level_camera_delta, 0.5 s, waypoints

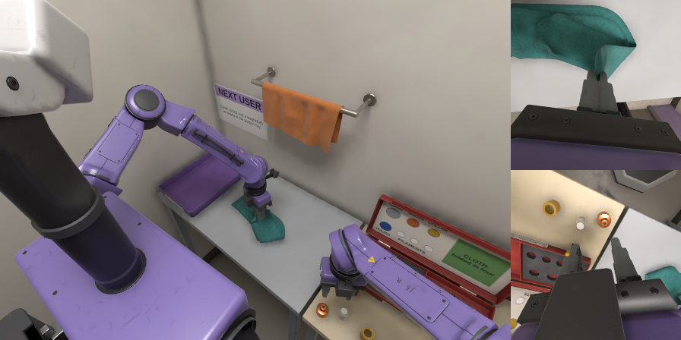R 156 686 280, 0 100 0, -99 0 15, 46. L -35 738 567, 4 100 -6, 57 -7 -82, 3. Base. Camera 1638, -5 68 73, 100 7 0

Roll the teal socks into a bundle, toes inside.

R500500500500500500500 L482571572492479493513 B500500500
